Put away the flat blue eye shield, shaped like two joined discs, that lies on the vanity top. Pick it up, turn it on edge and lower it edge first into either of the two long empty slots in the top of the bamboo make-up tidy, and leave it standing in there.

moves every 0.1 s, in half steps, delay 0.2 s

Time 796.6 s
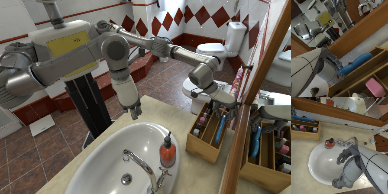C539 R476593354481585549531552421065t512510634i526591636m507591635r489543571e389552339 L576635363515598491419517556011t516465634i525438636m507438635r489444631e512583463

L489468506t499507500i500492499r500487500
L488456508t500502500i500495500m500495500r500490500
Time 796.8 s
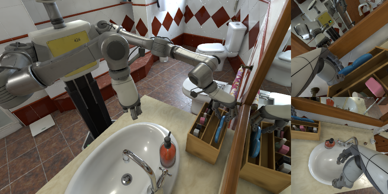C539 R476593354481585549531552421065t512510634i526591636m507591635r489543571e389552339 L576633364515598491419517556020t515469634i525433636m507433635r488438631e512582464

L480440515
L467426526t500498500
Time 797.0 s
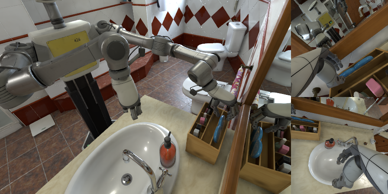C539 R476593354481585549531552421065t512510634i526591636m507591635r489543571e389552339 L575629364515598491419518556028t515473634i525428635m507429635r488430631e513581466

L450422540
L436432555500500500500
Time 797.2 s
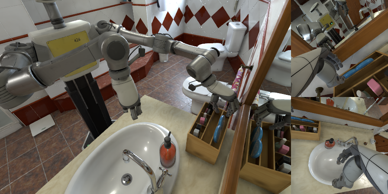C539 R476593354481585549531552421065t512510634i526591636m507591635r489543571e389552339 L572622367515598490419518556027t515471634i525428636m507429635r488428631e516578470

L431446563e517490568
L434454560
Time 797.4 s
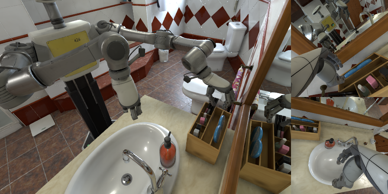C539 R476593354481585549531552421065t512510634i526591636m507591635r489543571e389552339 L566615372516598490419519556026t515471634i525428636m507429635r488428631e518575478

L445462548
L459472535
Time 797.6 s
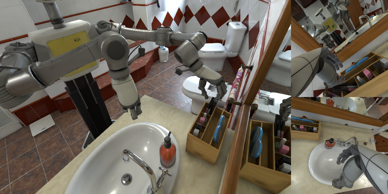C539 R476593354481585549531552421065t512510634i526591636m507591635r489543571e389552339 L559611379516598490419519556026t515471634i525428636m507429635r488428631e520574486

L473484520
L488492508
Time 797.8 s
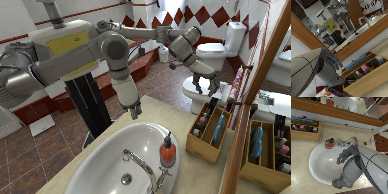C539 R476593354481585549531552421065t512510634i526591636m507591635r489543571e389552339 L555608383516598490419519556026t515471634i525428636m507429635r488428631e520573490

hold
hold
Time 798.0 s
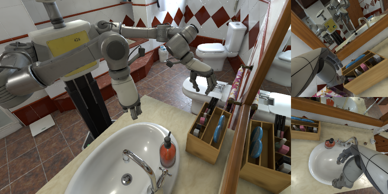C539 R476593354481585549531552421065t512510634i526591636m507591635r489543571e389552339 L554607384515598490419518556026t515471634i525428636m507429635r488428631e520572491

hold
hold
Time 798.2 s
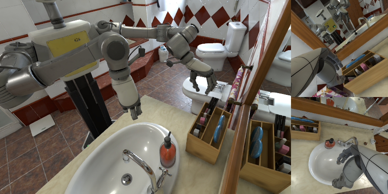C539 R476593354481585549531552421065t512510634i526591636m507591635r489543571e389552339 L554607384515598490419518556026t515471634i525428636m507429635r488428631e520572491

hold
hold
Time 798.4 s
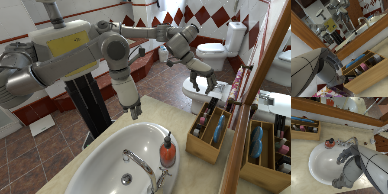C539 R476593354481585549531552421065t512510634i526591636m507591635r489543571e389552339 L554607384515598490419518556026t515471634i525428636m507429635r488428631e520572491

hold
hold
